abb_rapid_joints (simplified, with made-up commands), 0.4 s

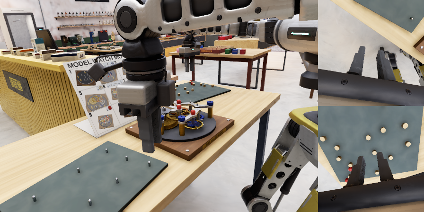R joints 85 94 -81 95 -89 94 56, 339 -535 132, 1 1 -100, 82 57 1, 25. L joints 111 41 -114 77 -72 85 9, 528 264 167, 0 0 -100, -40 -92 0, 24. Torso joints 424. Base. Camera 506 600 363, 1 -93 -36, -100 1 -7
T_ROB_R: MoveAbsJ [85.0,93.9,-81.0,94.6,-89.0,93.6,56.3], v10, fine, tool0;
T_ROB_R: g_MoveTo 24.7;
T_ROB_L: MoveAbsJ [111.2,40.5,-113.6,76.8,-72.0,84.7,8.6], v10, fine, tool0;
T_ROB_L: g_MoveTo 24.3;
Set_torso [424.0];
Set_base [0.0,0.0,0.0];

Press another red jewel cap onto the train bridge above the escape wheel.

T_ROB_R: MoveAbsJ [82.0,94.6,-80.5,76.4,-89.5,91.5,39.1], v300, fine, tool0;
